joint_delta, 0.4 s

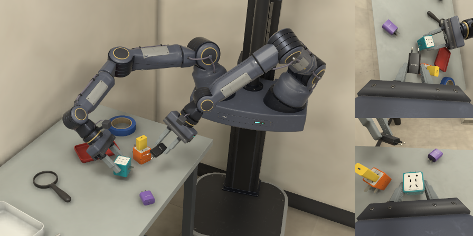R joints -128 -72 -122 47 -30 86 75, 563 -375 852, 3 70 -71, 100 -3 1, 50. L joints -30 63 15 82 141 -16 48, 497 -242 912, 28 -55 -79, -38 -81 44, 33. Torso joints 522. Camera 1901 139 1983, -81 -19 -55, -25 97 3

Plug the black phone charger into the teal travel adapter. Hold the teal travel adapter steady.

R501479493492490514464490 L568537620431495440709490
